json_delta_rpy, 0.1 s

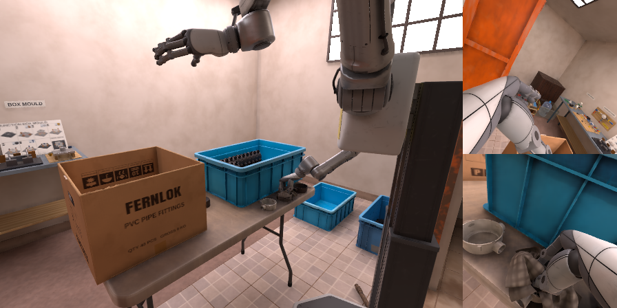R 405 -300 25, 3 26 -97, 99 -12 0, 0, tips 17 39 135, 28 53 135, 9 55 137, -11 47 60. L 538 377 706, 92 -14 -37, -19 -98 -9, 104, tips 9 10 133, 25 -112 135, 7 -113 135, -11 -113 131. Base. Camera 60 908 612, 48 -84 -26, -87 -50 -1

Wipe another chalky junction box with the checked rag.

{"right": {"position": {"x": 1.4, "y": -5.0, "z": -2.4}}}
